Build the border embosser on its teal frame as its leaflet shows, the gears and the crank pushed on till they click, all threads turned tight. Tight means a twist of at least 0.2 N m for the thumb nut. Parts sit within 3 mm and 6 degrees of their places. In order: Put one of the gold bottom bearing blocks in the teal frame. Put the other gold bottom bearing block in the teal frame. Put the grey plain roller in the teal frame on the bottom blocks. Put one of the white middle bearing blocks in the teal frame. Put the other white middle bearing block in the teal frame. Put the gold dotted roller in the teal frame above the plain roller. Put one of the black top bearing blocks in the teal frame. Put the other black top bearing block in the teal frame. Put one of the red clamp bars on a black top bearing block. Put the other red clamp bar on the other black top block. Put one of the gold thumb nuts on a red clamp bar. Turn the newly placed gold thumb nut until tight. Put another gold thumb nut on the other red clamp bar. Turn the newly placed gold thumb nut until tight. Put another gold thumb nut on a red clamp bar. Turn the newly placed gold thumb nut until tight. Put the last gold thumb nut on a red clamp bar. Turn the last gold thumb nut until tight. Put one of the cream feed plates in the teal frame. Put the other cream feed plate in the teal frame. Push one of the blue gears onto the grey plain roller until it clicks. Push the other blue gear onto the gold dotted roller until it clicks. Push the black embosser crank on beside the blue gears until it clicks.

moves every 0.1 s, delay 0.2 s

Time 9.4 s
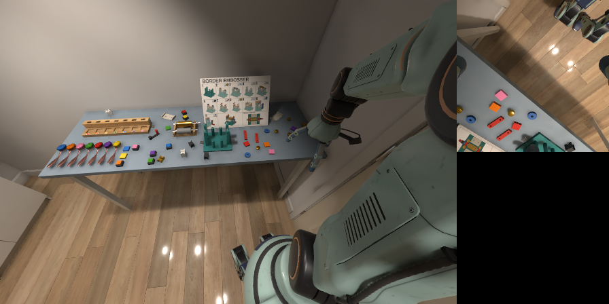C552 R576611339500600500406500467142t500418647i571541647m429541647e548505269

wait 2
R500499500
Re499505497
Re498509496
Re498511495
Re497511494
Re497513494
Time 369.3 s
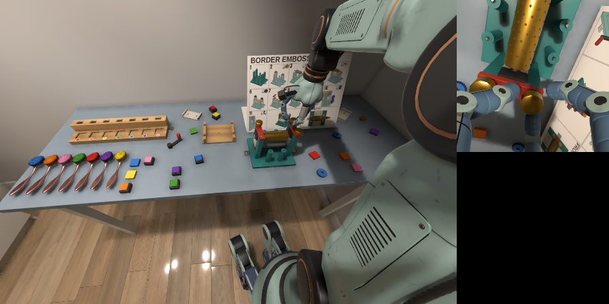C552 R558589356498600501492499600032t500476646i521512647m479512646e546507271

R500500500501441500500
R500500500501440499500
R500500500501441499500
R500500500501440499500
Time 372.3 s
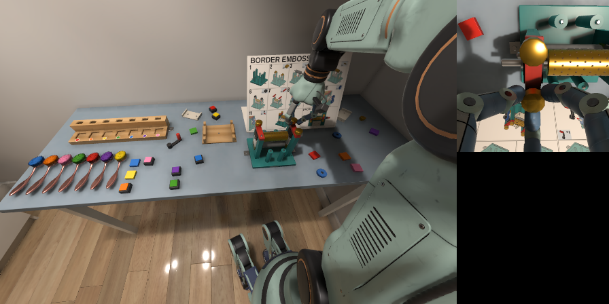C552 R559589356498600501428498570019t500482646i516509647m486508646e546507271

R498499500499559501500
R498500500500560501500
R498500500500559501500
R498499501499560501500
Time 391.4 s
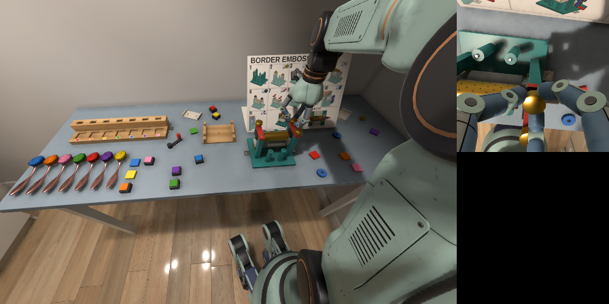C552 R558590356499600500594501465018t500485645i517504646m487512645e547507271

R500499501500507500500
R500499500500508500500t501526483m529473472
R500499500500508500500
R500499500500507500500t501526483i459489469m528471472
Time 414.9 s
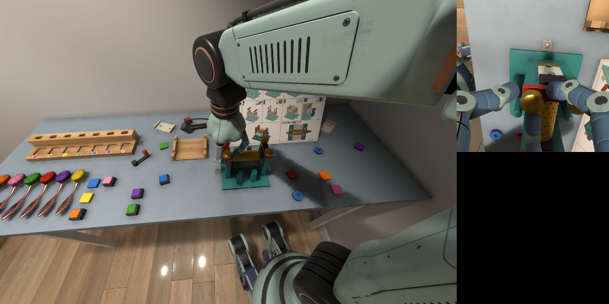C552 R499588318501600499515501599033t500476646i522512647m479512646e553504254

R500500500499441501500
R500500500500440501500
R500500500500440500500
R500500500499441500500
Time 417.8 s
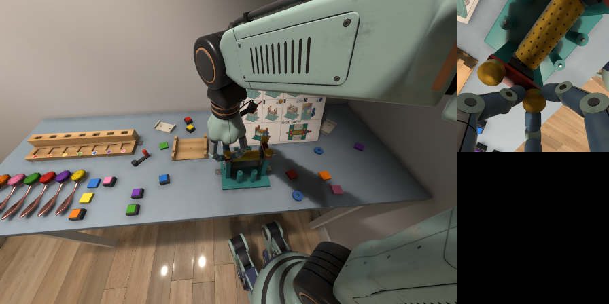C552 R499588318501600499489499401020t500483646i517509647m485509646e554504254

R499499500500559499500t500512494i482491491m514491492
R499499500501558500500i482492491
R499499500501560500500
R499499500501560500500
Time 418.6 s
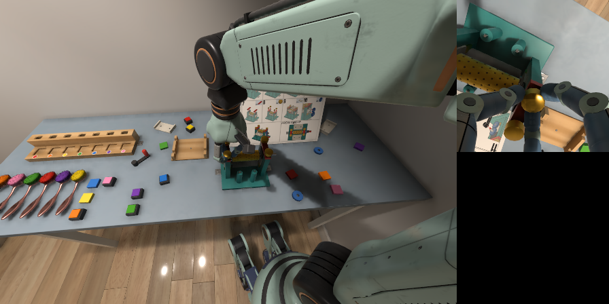C552 R499589318501600499402501521019t500482646i517508646m485508646e553504254

R499499500501559500500
R498499500501560500500
R498499500501559499500
R498499500501559499500
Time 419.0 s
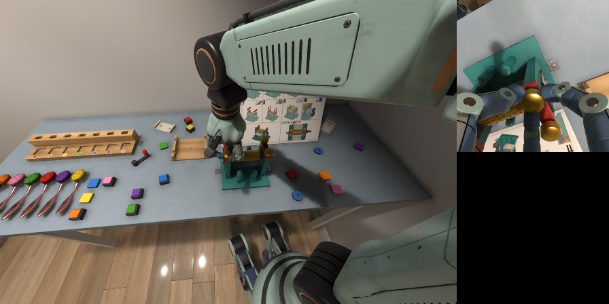C552 R499589318501600499455501589019t500482646i516508646m484507646e553504254

R499499500501559500500t500513494i485492492m516494492
R499499501501559500500
R499499501501559500500
R499499501501560500500
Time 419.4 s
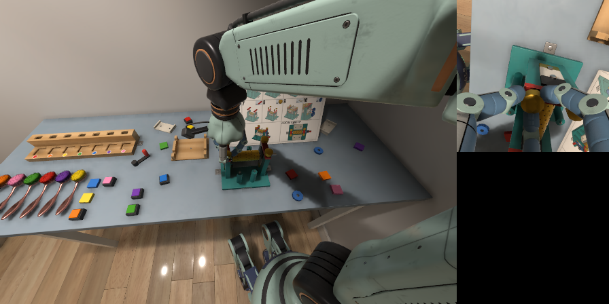C552 R499589318501600499550500586019t500482646i515509646m484508646e553504254

R499499501501559500500
R499499501500559499500
R499499501500560499500
R499499501501559500500
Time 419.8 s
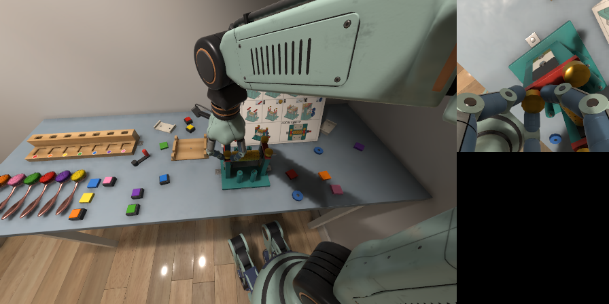C552 R499589318501600499597499526019t500483646i515509646m484508646e553504255

R499499501501556500500i485490491m517492491
R500499501501535500500
R500499501500512499500
hold
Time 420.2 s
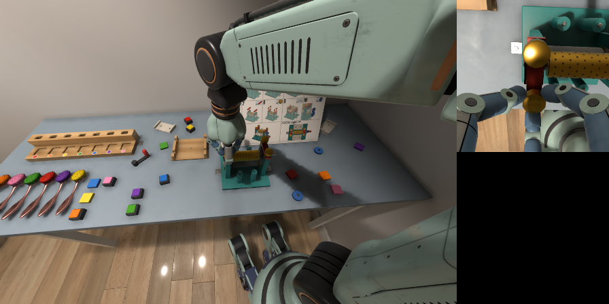C552 R499589318501600499583499444019t500484646i516509647m485509646e553504254

hold
Rt500509496i488493494m512494494
Rt500503499i496497498m504498498
Rt500499500i501500500m499501500
Rt500497500i503501500m497501500
R500500500t500495500i504502500m496502500
Rt500494500i504503500m496502500
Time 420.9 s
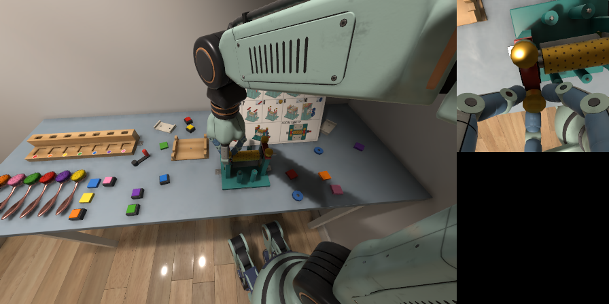C552 R499589318501600498582498443023t500482646i518510647m483510647e553504255

Ri502502500
hold
R500500500500496500500
R500500500500475501500
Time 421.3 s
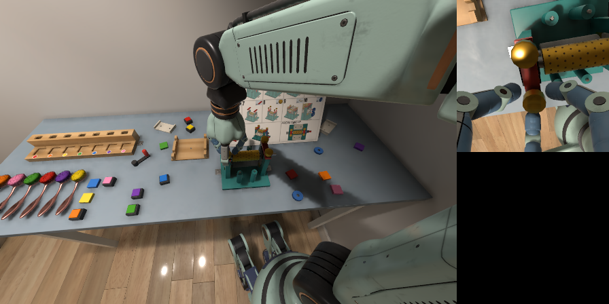C552 R499589318501600498582498443033t500476646i521512647m479512647e553504255

R500500500500453501500
R500500500500443501500
R500500500499441500500
R500500500499441500500
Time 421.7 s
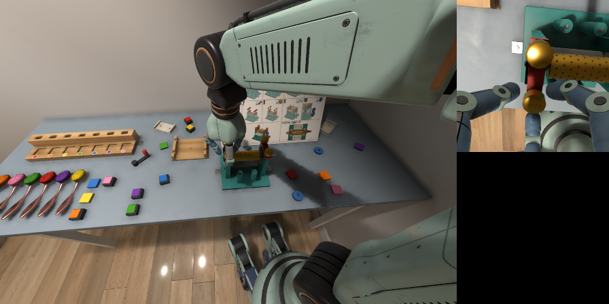C552 R499589318501600499600499497033t500476646i521512647m479512647e553504254

R500500500499441501500
R500500500499440501500
R500500500499440501500
R500500500499441501500
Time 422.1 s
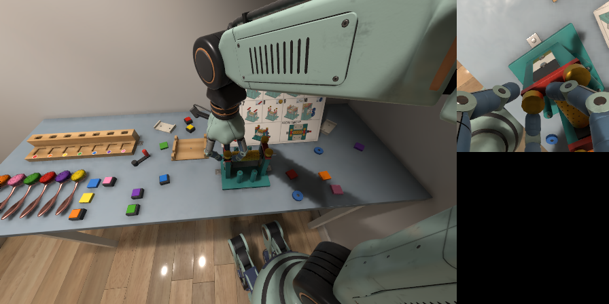C552 R499588318501600499565500576033t500476646i521512647m479512647e553504254

R500500500499442500500
R500500500500441500500
R500500500499440501500
R500500500499440501500
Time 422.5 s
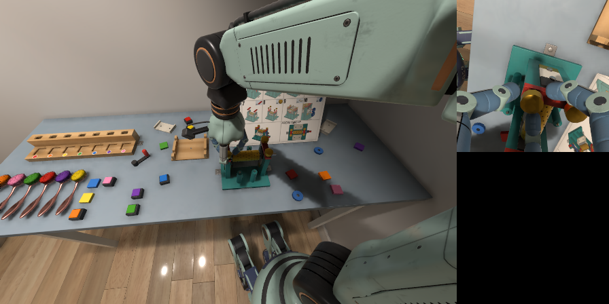C552 R499589318501600499493501600033t500476646i521512647m479512647e553504254

R500500500499441501500
R500500500500440500500
R500500500500440500500
R500500500499441500500
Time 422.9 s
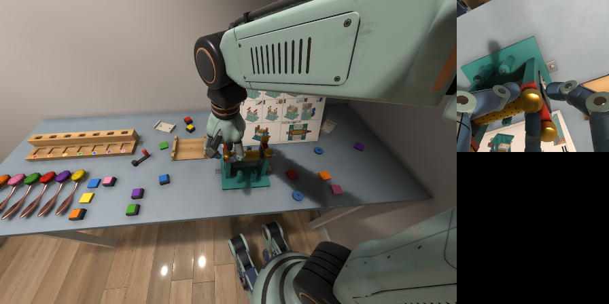C552 R499588318501600499418501557033t500476646i521512647m479512647e554504254

R500500500499441501500
R500500500499441501500
R500500500499441500500
R500500500500441500500
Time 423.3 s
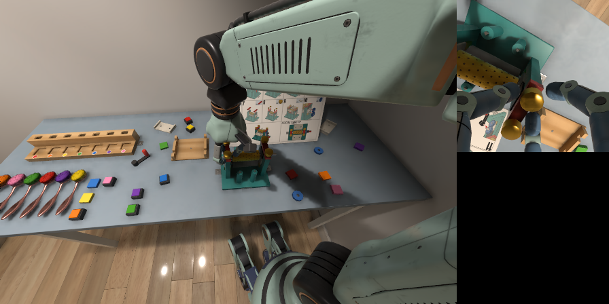C552 R499588318500600499404500471033t500476646i521512647m479512647e554504254

R500500500500441501500
R500500500499441501500
R500500500499440500500
R500500500500441500500
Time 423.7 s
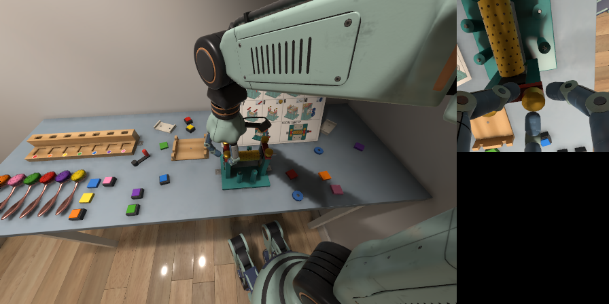C552 R499588318500600499462499407033t500476646i521512647m479512647e553504254

R500500500500445501500t500504500i496497500m505497500
R500500500499467501500
R500500500500487500500t500504501i495497500
Rt500504501i495497500m505497500
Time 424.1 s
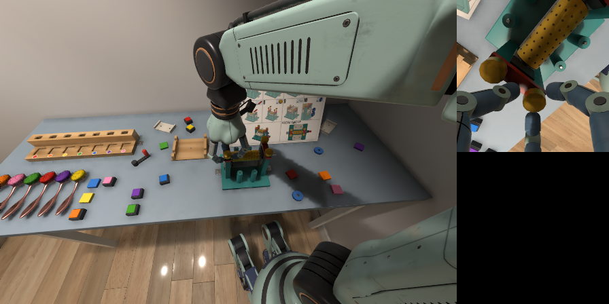C552 R499588318501600498544498410027t500479646i519511647m482511647e553504254

Rt500505500i500500499m505497499
Rt500506499i500500499m501500499
Rt500503499i494497498m504498498
Rt500506497i488493495m509494495
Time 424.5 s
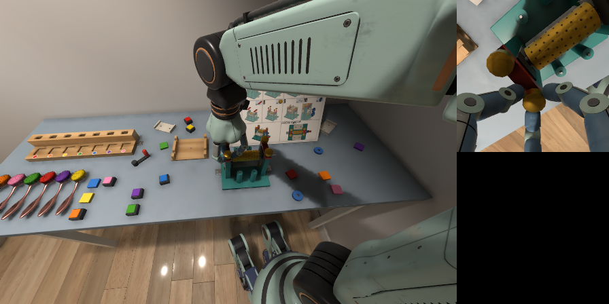C552 R499588318501600499546499411022t500483647i519511647m484510647e554504254

Rt500509495i484491493m514492493
hold
R500500500500504500500i486492493
R500500500500525500500
R500500500500547500500
R500500500500557500500t500510496i485493493
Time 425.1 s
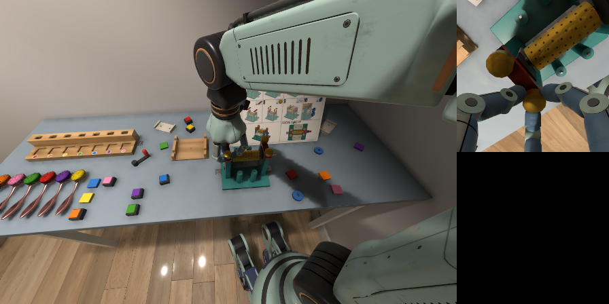C552 R499589318501600499539499408020t500483646i517509647m485509646e553504254

R500500500501559499500t500511495i483492492m514491493
R499500500501560499500t500513494i481492490m516491491
R499500500501560499500i480491490m517490491
R499500500500559500500m516491491
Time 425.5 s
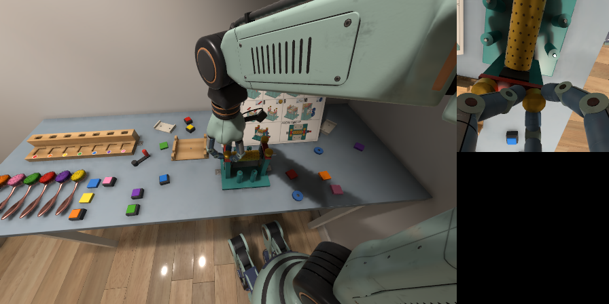C552 R499589318501600499447500415019t500483647i517509647m486508646e553504254

R499500500500559500500
R499500500501559499500
R499500500501560499500
R499500500501560500500
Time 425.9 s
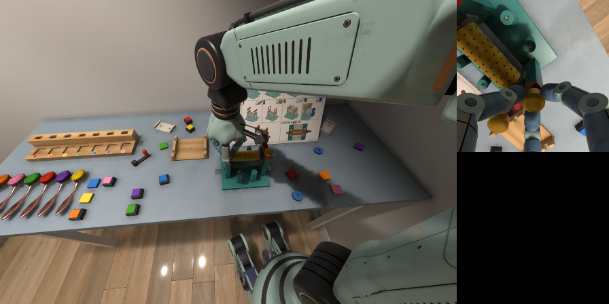C552 R499589318501600499403500476019t500482647i517508647m485508646e553504254

R499500500501559500500t500514493i481493490
R499500500500559500500
R498500500500560500500
R498500500501560499500
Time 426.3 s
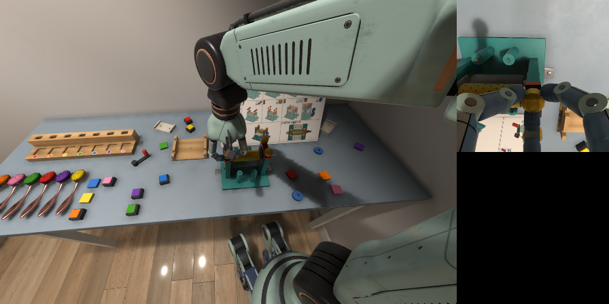C552 R499589318501600499428501569019t500482647i516508647m485507646e553504254

R498500500501560499500i483492491
R499500501501559500500
R499500501501559500500m519493490
R499500501501559500500
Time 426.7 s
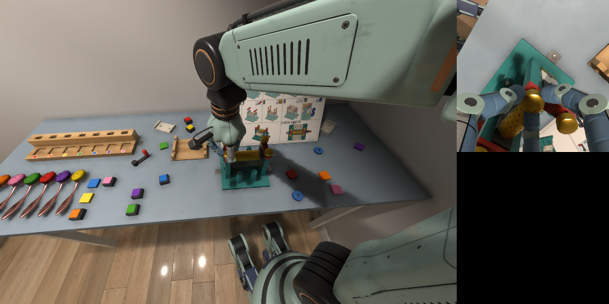C552 R499589318501600499498501600019t500482646i515509646m484507647e553504254

R499500501501559500500
R499500501501560500500
R499500501501560499500
R499500501500560499500
